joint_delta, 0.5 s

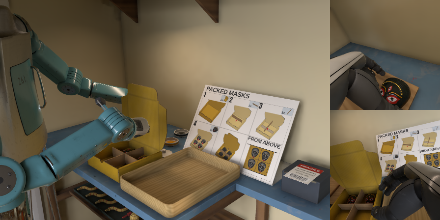R joints 19 25 -32 106 67 -53 26, 403 -6 211, -31 75 -58, 92 38 0, 34, tips 15 22 124, 24 71 125, 6 71 125. L joints 31 34 -26 52 -2 -56 117, 534 546 40, 43 1 -90, 4 -100 0, 54, tips 15 0 125, 16 -94 126, 6 -44 74. Torso joints 407. Base. Camera 396 -957 571, 13 95 -29, 99 -14 -3

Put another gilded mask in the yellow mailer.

R500500500499501500499500t500501500 L537467490403475554509501t500500500i500500500m500500499 B500500500
